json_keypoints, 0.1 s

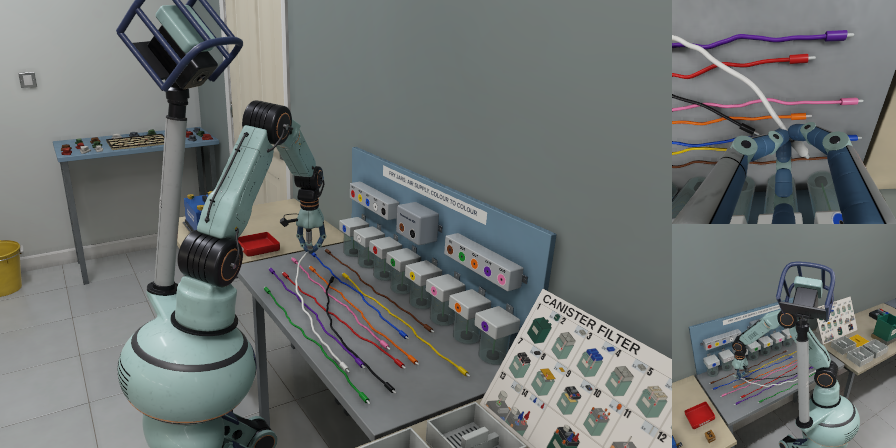R 384 292 96, 2 2 -100, 56 83 3, 0, tips 0 -1 146, 11 8 146, -8 4 142. Base. Camera -397 -1257 871, 46 81 -37, 87 -49 0
{"arm": {"points": [381.0, 289.7, 215.5, 378.2, 283.6, 95.2, 389.4, 300.2, 95.8], "thumb": [0.0, -1.4, 145.8], "index": [11.0, 7.7, 145.9], "middle": [-7.6, 3.9, 142.2]}, "base": [0.0, 0.0, 0.000]}

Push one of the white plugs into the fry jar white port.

{"arm": {"points": [397.5, 282.4, 218.4, 390.0, 271.8, 98.0, 413.2, 296.3, 99.1], "thumb": [0.0, 17.7, 133.2], "index": [-13.6, -7.6, 128.4], "middle": [9.2, -5.6, 130.6]}, "base": [-0.1, 0.0, 0.000]}
